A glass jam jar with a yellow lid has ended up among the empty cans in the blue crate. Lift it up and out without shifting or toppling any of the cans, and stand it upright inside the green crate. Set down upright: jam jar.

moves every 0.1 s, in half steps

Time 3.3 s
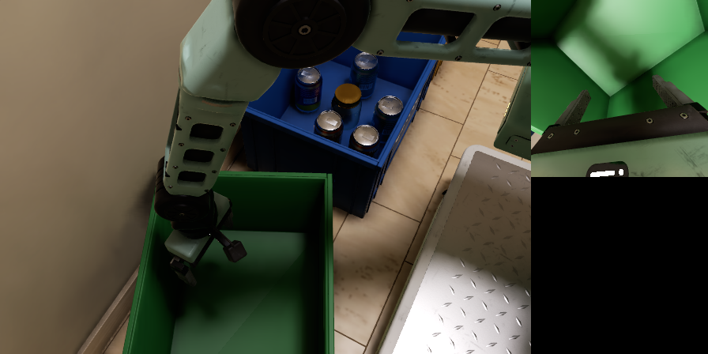C560 R466699325500600500453500412110e503564328

R500498500500500500488
R503484504500502500500
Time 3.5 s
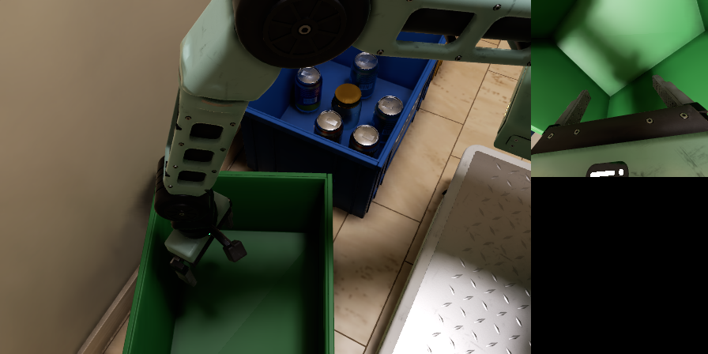C560 R466699325500600500453500412110e503564328

R508462511500506500500
R519436525500510500500
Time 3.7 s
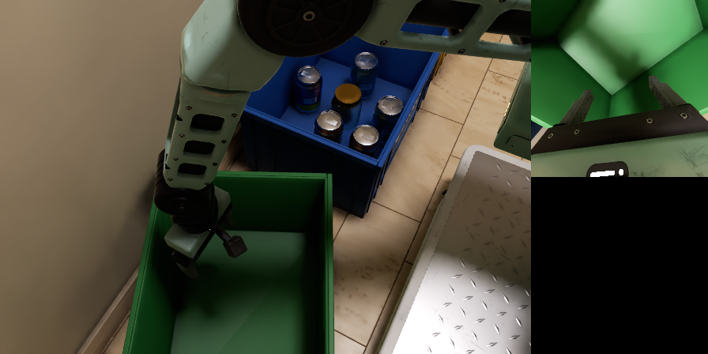C560 R467695326500600500450500413098e504561328

R531416542500514500500
R540410560500516500500
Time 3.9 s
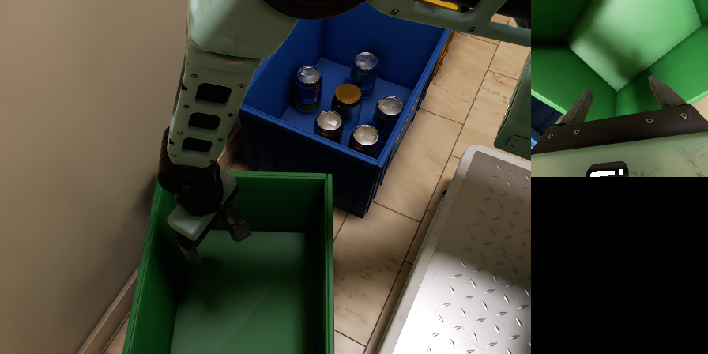C560 R470687331500600500446500416098e507554331

R549416573500518500500
R556432581500516500500
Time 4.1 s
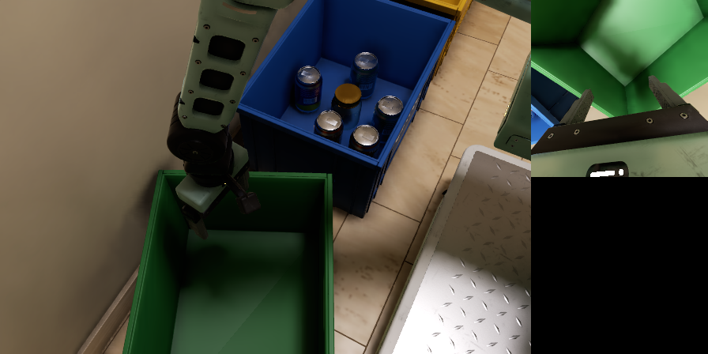C560 R475679338499600500441499419098e511545335

R562444588501516498500
R565456594501516498500
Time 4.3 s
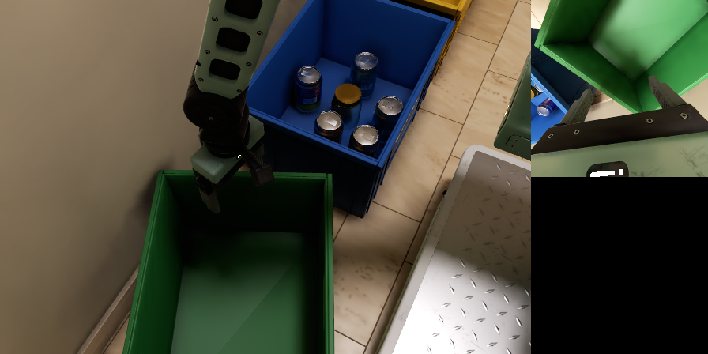C560 R481674347500600500437500422098e515539341

R568466598501518498500
R568478598500518500500
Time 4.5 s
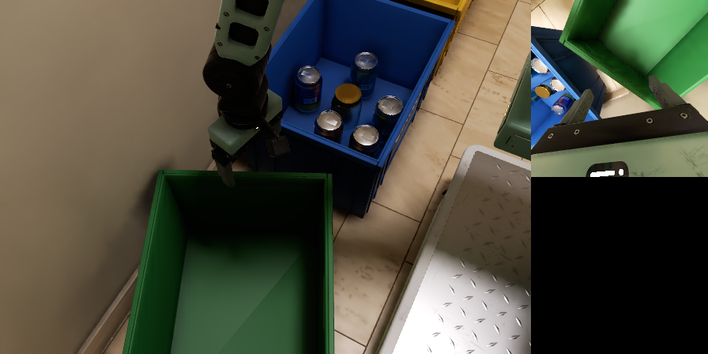C560 R487671357500600500433500426098e518534348

R567488600500518500500
R569498600500516500500
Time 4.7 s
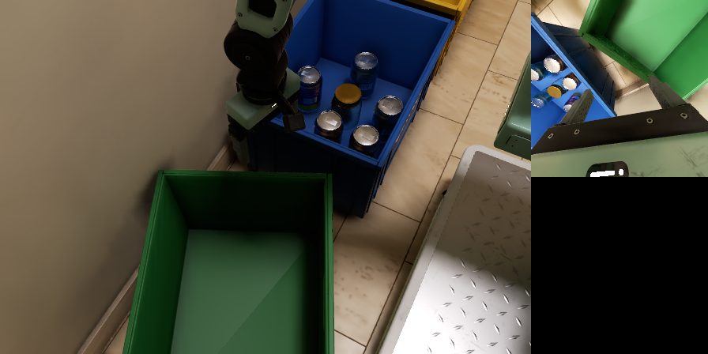C560 R493670366500600500428500430098e521532355

R571506601500516500500
R570514599500516500500
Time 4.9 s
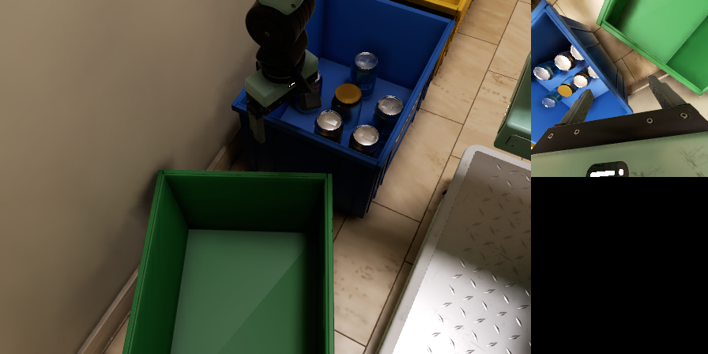C560 R500671376500600500425499434098e524531364

R569520596501518498500
R566528597501518498500
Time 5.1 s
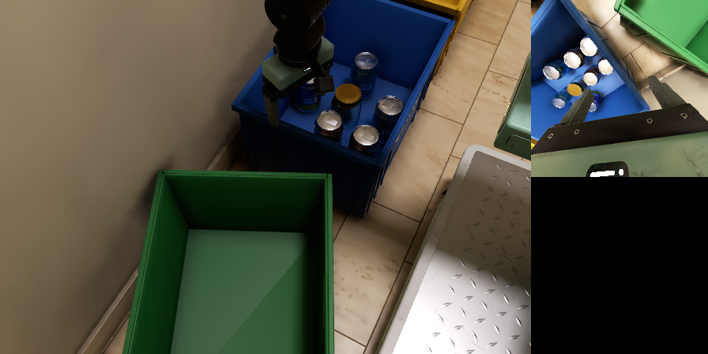C560 R507674386500600500421500439098e527532372

R566536597500518500500
R563542593500516500500
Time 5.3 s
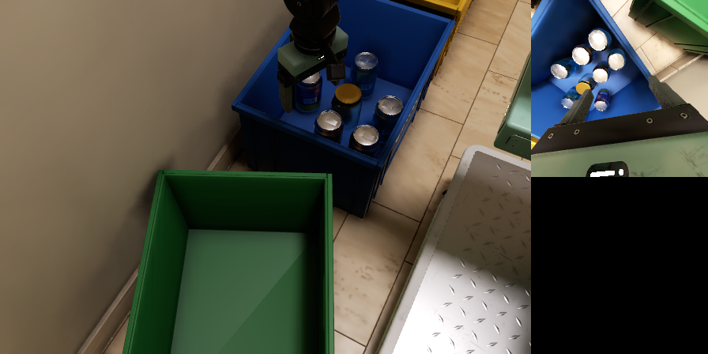C560 R513677395500600499417499444098e529535381

R563548591502516501500
R560556587502518501500
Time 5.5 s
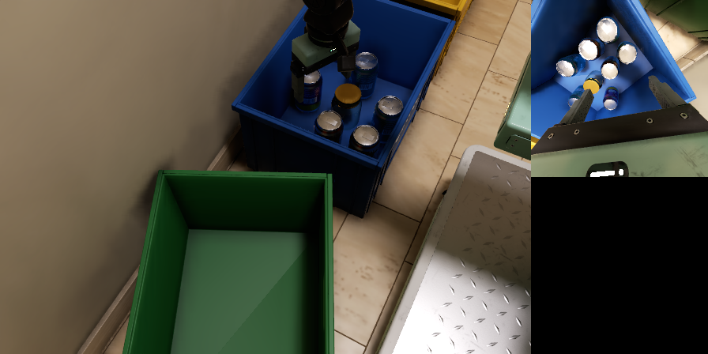C560 R519682404500600500414500448098e532539390

R559562584500518500500
R558568582500518500500
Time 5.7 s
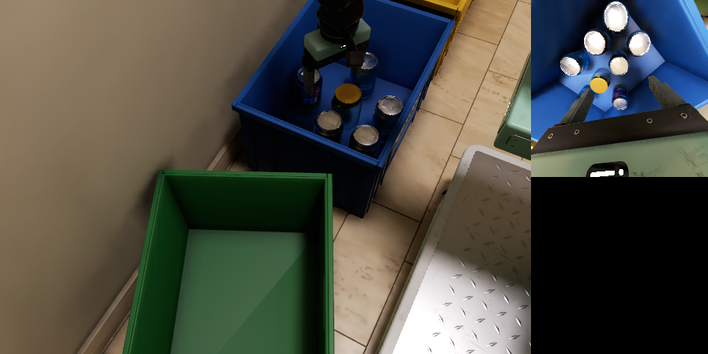C560 R525689412500600499411500454098e535545399

R555574578500516500500
R550580571502516501500
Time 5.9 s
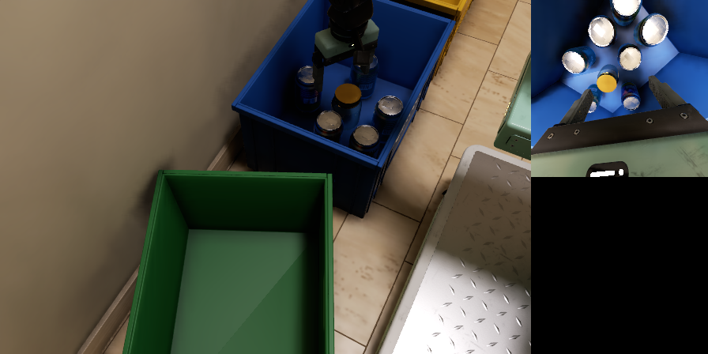C560 R530697420500600499409499458098e539552407

R545586567503516499500
R539578557503516499500
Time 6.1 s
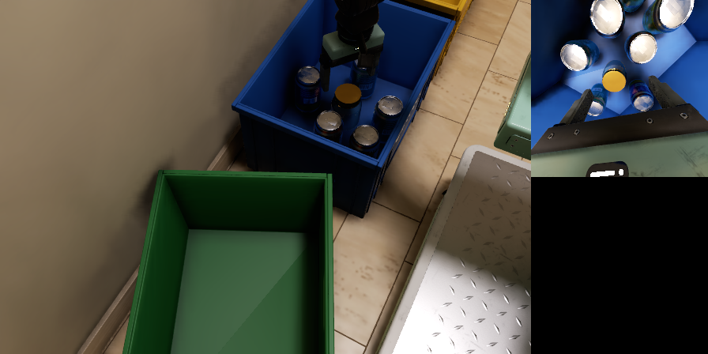C560 R533703425500600500407500462098e542560413

R529562541500512500500
R517538524
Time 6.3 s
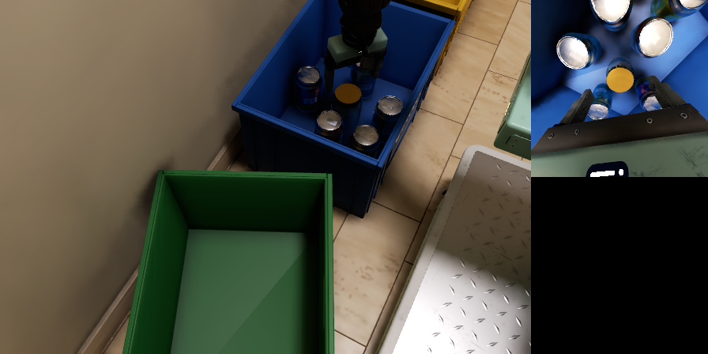C560 R537711430500600499405500467098e544567417

R506516510
R501502503502502501500
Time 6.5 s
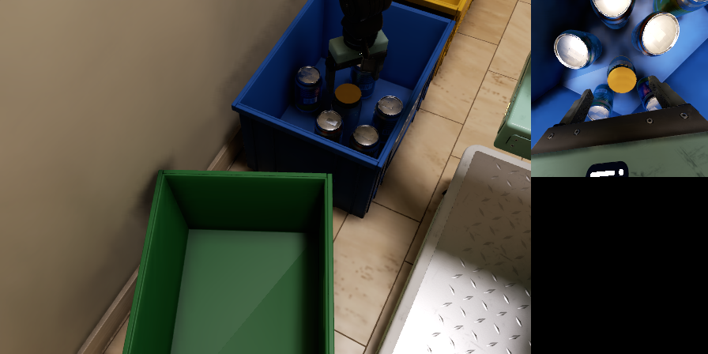C560 R537712431500600499405500467098e545569419

hold
hold
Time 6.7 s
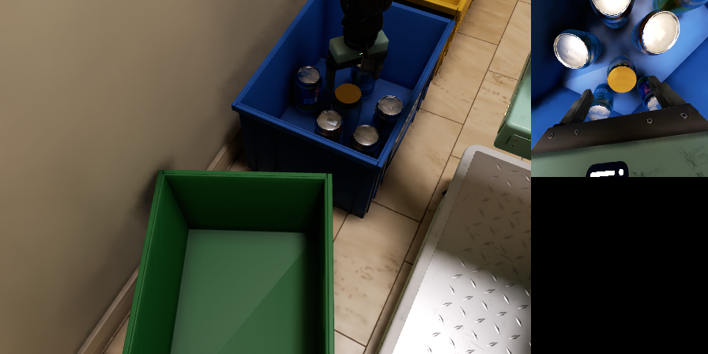C560 R537712431500600500405500468098e545569419

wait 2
R498496499
R498494499
hold
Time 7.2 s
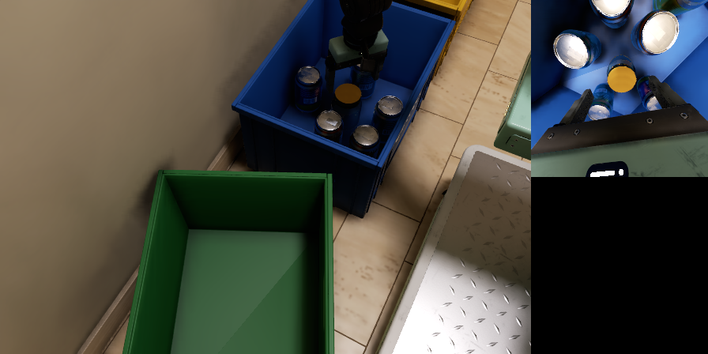C560 R537712431500600500405500468098e545569418

hold
R501498498
hold
R500502500
